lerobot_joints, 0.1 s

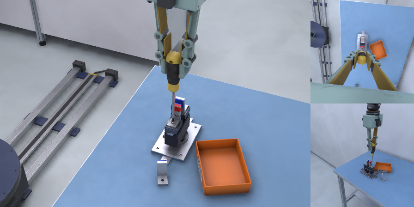R joints 2 44 73 0 63 91, 956 -33 267, 0 0 -100, 100 -5 0, 30. Torso joints 166. Camera 1259 -827 881, -31 69 -65, 92 40 -1
{"j1.pos": 2.0, "j2.pos": 44.3, "j3.pos": 72.6, "j4.pos": -0.3, "j5.pos": 62.9, "j6.pos": 91.3, "grip.pos": 17, "t1.pos": 166.2}

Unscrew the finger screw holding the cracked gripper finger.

{"j1.pos": 2.0, "j2.pos": 44.2, "j3.pos": 73.3, "j4.pos": -0.2, "j5.pos": 62.3, "j6.pos": 70.5, "grip.pos": 0, "t1.pos": 166.1}
